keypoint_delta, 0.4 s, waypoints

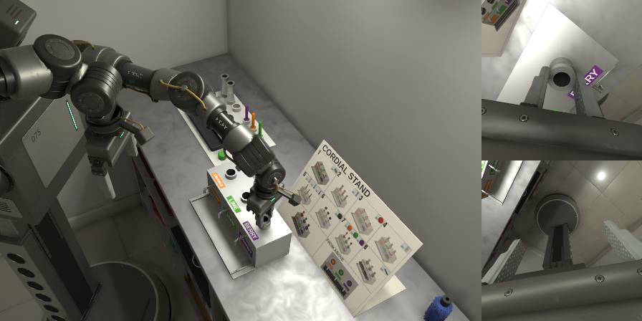R -247 661 607, 0 100 0, -21 0 -98, 110. L 69 1019 751, 0 100 0, -65 0 -76, 34. Base. Camera 1171, 0 72 69, 100 0 0

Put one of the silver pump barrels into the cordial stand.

R500500500 L500504501491499489510499510 B500500500
